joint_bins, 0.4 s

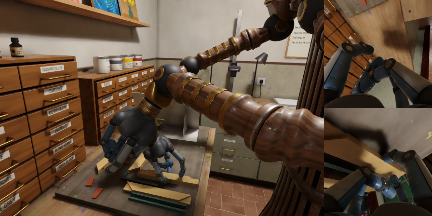R joints -2 65 -103 70 91 -76 -108, 500 179 904, -36 -1 -93, -93 0 36, 6, tips 0 34 122, 29 0 179, 0 60 179, -27 0 179. L joints 90 63 -104 131 30 -82 63, 598 447 1107, 52 20 -83, -78 -30 -55, 0, tips 0 -33 118, 27 0 179, 0 4 158, -27 0 179. Torso joints 545. Base. Camera 331 886 1423, 26 -92 -29, -96 -28 2

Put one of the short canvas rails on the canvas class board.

128 127 129 126 128 128 130 8 128 128 128 128 128 128 128 128 128 128 128 128 128 128 128 128 128 128 128 0 128 127 129 128 128 128 128 128 128 128 128 128 128 128 128 128
